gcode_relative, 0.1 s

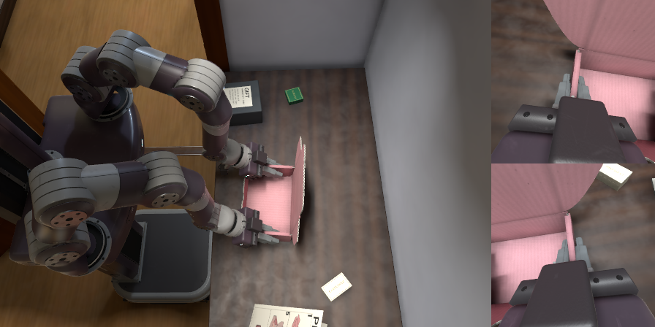R 475 -107 30, 74 -8 -67, -7 -100 4, 14. L 491 93 31, 74 -3 -67, -8 -100 -4, 15. Base. Camera 468 -394 1119, -6 43 -90, 100 1 -6

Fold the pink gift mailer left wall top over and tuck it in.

T1 G91 G1 X-0.4 Y-0.1 Z0.5 A0.0 B0.0 C0.0 S5.4
T2 G91 G1 X0.0 Y0.0 Z-0.1 A-0.2 B-0.3 C0.0 S12.2
